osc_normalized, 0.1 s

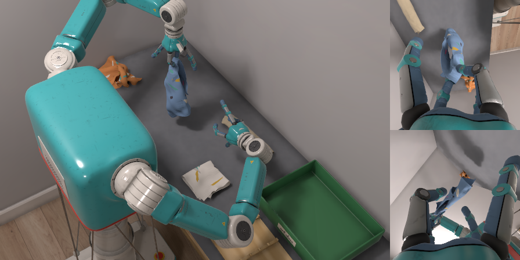R 476 -41 175, 4 96 -28, -100 4 0, 44, tips 0 -29 123, 95 0 110, 0 28 123, -92 0 112. L 410 175 331, 0 -1 -100, -83 -55 0, 0, tips 0 11 121, 75 0 121, 0 1 123, -83 0 119. Base. Camera -270 -937 1484, 37 53 -76, 83 -55 2

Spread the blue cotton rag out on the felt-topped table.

[0.002, 0.003, 0.001, 0.010, -0.003, 0.000, 0.30, 0.000, 0.000, 0.000, 0.000, 0.000, 0.000, 0.000, 0.000, 0.000, 0.000, 0.000, 0.000, 0.002, -0.012, 0.030, -0.001, 0.002, -0.044, 1.00, 0.000, 0.000, 0.000, 0.000, 0.000, 0.000, 0.000, 0.000, 0.000, 0.000, 0.000, 0.000, 0.000, 0.000, 0.000]
